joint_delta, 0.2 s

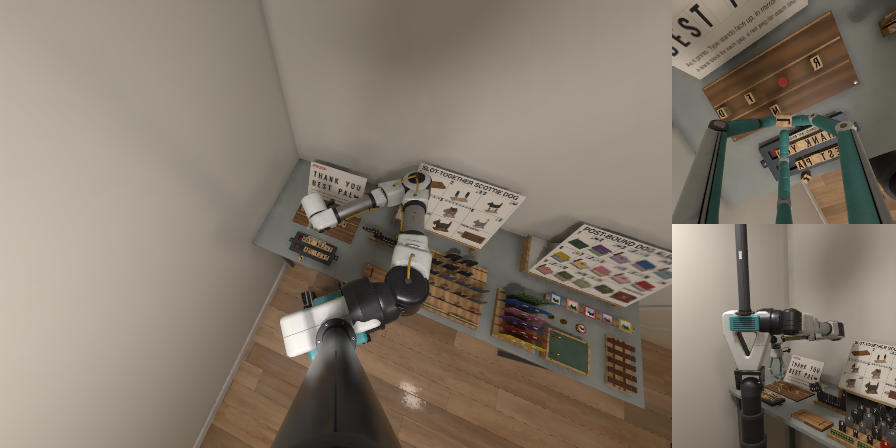R joints 73 38 -98 131 61 -89 -77, 433 -72 115, 13 -5 -99, -98 13 -13, 20, tips 0 -19 199, 16 9 199, -9 6 197. Torso joints 485. Base. Camera 30 -26 1144, 34 -11 -93, -31 -95 0

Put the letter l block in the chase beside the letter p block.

R471397536471535417805485t500505499i495494498m500500500 B500500500
